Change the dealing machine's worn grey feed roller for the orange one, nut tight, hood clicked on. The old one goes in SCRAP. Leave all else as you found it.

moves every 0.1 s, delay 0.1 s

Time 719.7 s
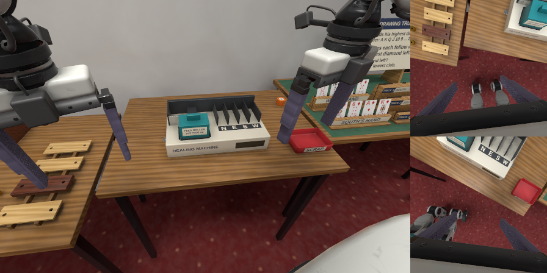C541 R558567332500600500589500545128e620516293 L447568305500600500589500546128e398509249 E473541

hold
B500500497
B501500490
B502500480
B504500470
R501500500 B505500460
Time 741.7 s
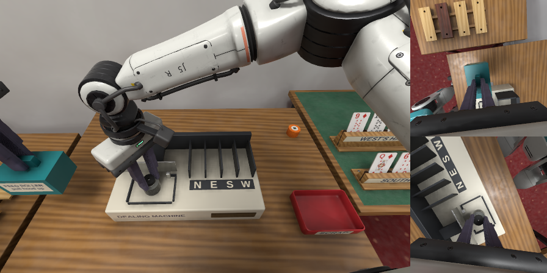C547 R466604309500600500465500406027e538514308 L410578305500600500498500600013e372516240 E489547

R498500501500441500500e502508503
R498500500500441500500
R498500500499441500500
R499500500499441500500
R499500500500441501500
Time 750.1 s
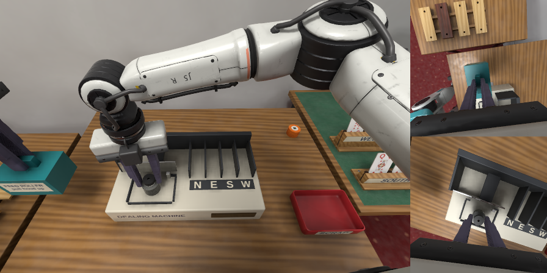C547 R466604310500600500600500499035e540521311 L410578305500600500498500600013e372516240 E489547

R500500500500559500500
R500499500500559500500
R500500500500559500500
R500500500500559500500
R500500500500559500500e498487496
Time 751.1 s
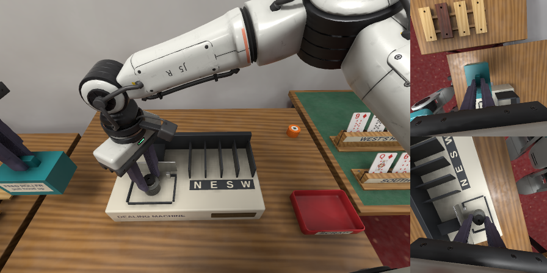C547 R466604310500600500446500416035e538513308 L410578305500600500498500600013e372516240 E489547

R500500500500560500500
R500500500500560500500
R500500500500559500500
R500500500500559499500e492485490
R500500500500555500481
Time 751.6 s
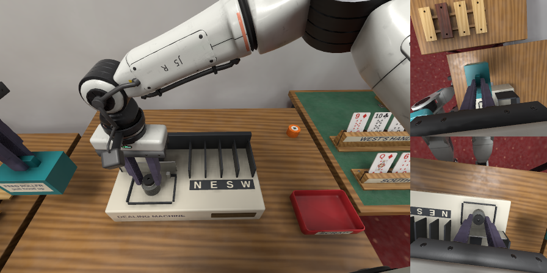C547 R466604310500600500403500524035e534505304 L410578305500600500498500600013e372516240 E489547

R500500500500534500500
hold
hold
R500500500500500500500
hold
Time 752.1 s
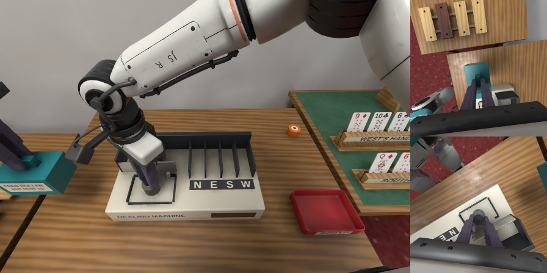C547 R466604310500600500421500561028e533503302 L410578305500600500498500600013e372516240 E489547

R500500500500496500500
R500500500500475500500
R500500500500452500500
R500500500500443500500
R500500500500441500500
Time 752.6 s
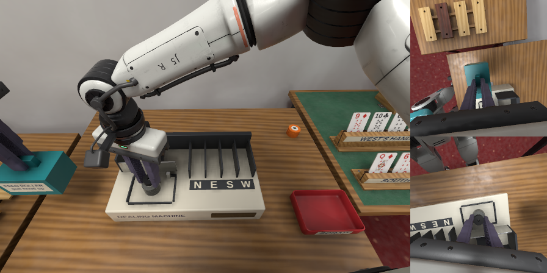C547 R466604309500600500400500507028e535507305 L410578305500600500498500600013e372516240 E489547

R500500500500441500500
R500500500500441500500
R500500500500441500500
R500500500500441501500e503508504
R500500500500441501500
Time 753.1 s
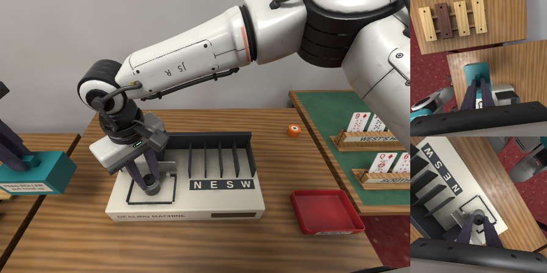C547 R466604309500600500442500419028e537513308 L410578305500600500498500600013e372516240 E489547

R500500500500440500500
R500500500500440500500
R500500500500441500500
R500500500500441500500
R500500500500441500500
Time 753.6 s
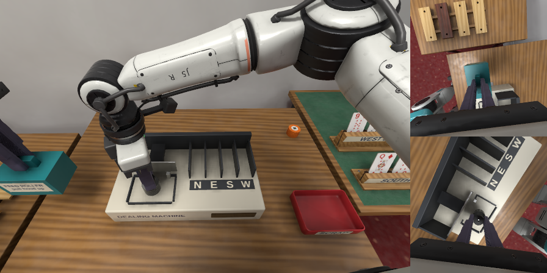C547 R466604309500600500548500412028e539518310 L410578305500600500498500600013e372516240 E489547

R500500500500441500500
R500500500500441500500e500504501
R500500500500441500500
R500500500500441500500
R500500500500441500500
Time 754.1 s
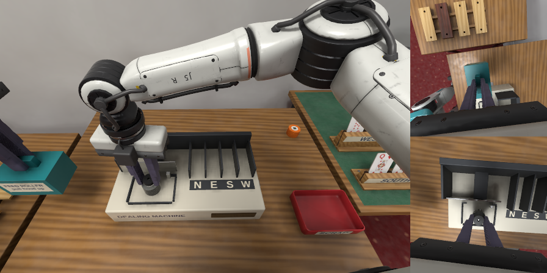C547 R466604310500600500599500517028e540523311 L410578305500600500498500600013e372516240 E489547

R500500500500440500500
R500500500500440500500
R500500500500445500510
R500500500500466500507
R500500500500488500500
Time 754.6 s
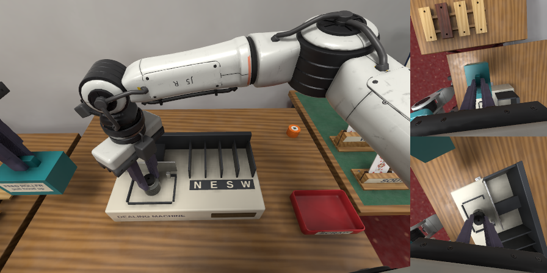C547 R466604309500600500542500591028e541526312 L410578305500600500498500600013e372516240 E489547

hold
hold
hold
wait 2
R500500500500525500500
R500500500500550500500e499493499
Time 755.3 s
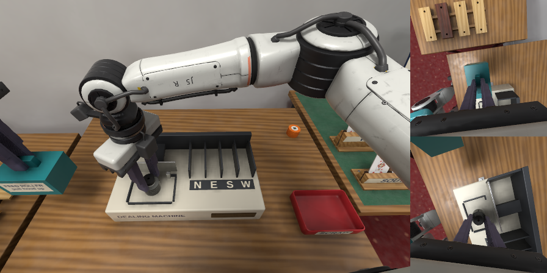C547 R466604310500600500545500589035e541526312 L410578305500600500498500600013e372516240 E489547

R500500500500558500500
R500500500500559500500
R500500500500560500500
R500500500500559500500e498492498
R500500500500559500500
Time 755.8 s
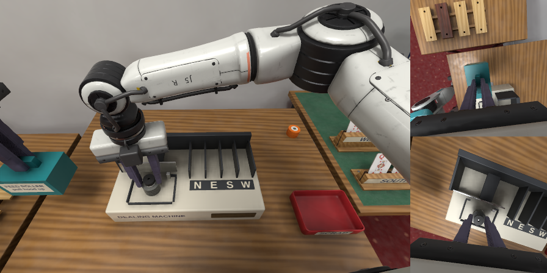C547 R466604310500600500599500511035e540524311 L410578305500600500498500600013e372516240 E489547

R500499500500559500500
R500500500500559501500
R500500500500559501500e498489497
R500500500499559500500
R499499500500559500500
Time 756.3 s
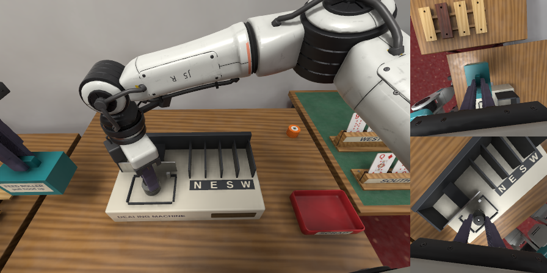C547 R466604310500600500553500415035e539518310 L410578305500600500498500600013e372516240 E489547

R500500500500559500500
R501500500500559500500
R500500500500559500500
R499500500500559500500
R500500500500559500500
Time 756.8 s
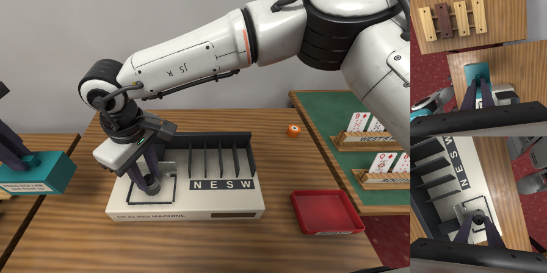C547 R466604310500600500437500422035e537513308 L410578305500600500498500600013e372516240 E489547

R500500500500559500500e495486493
R500499500500560500500
R500499500500560500500
R501500499500559500500
R500500500500559500500
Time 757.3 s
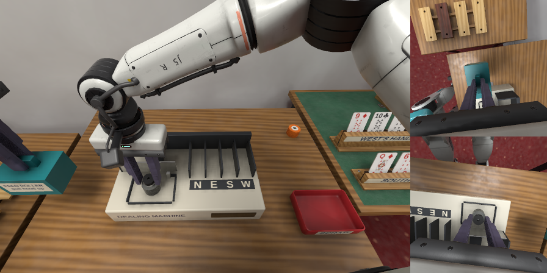C547 R466603310500600500403500524035e535505304 L410578305500600500498500600013e372516240 E489547

R500500500500559500500
R500500500500555500481
R500500500500534500500
hold
hold
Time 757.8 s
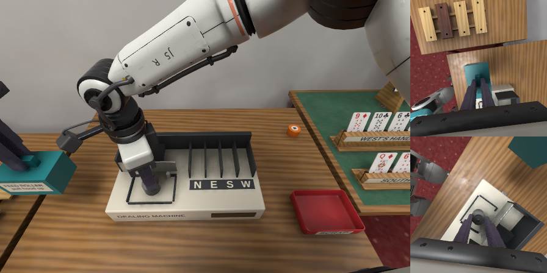C547 R466603310500600500455500590035e532500300 L410578305500600500498500600013e372516240 E489547

R500500500500500500500
hold
R500500501500496500500
R500500501500475500500
R500500501500453500500
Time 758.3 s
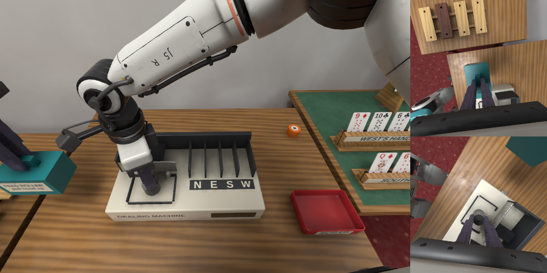C547 R466603310500600500449500586028e533502301 L410578305500600500498500600013e372516240 E489547

R500500501500442500500
R500500501500441500500
R500500501500441500500
R500500501500441500500
R500500501500441500500e504511506
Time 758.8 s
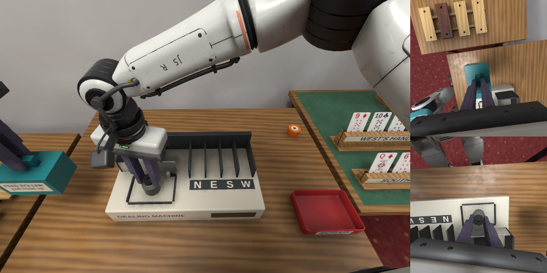C547 R466603309500600500400500495028e536509306 L410578305500600500498500600013e372516240 E489547

R500500501500441500500
R500500501500440500500
R500500501500440500500
R499500501500441500500
R499500501500441500500
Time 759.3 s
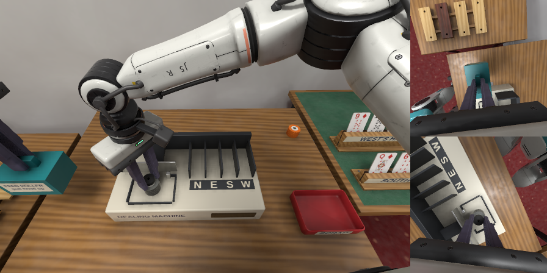C547 R466603309500600500451500413028e538514309 L410578305500600500498500600013e372516240 E489547

R499500501500441500500e502506502
R499500500500441500500
R499500500500441501500
R499500500500441501500
R499500500500440500500
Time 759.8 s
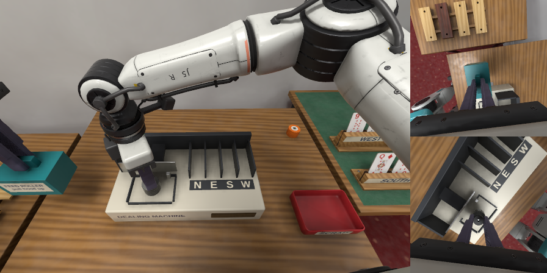C547 R466603310500600500566500425028e540520311 L410578305500600500498500600013e372516240 E489547

R500500500500441500500
R500500500500441501500
R500500500500441500500e501504501
R500500500500440500500
R500500500500440501500
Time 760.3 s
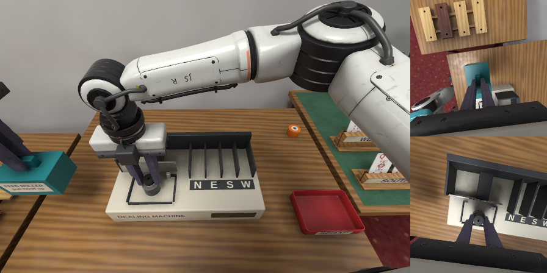C547 R466604310500600500596500528028e540524311 L410578305500600500498500600013e372516240 E489547

R500500500500441500500
R500500500500445500510
R500500500500466500508
R500500500500488500500
hold
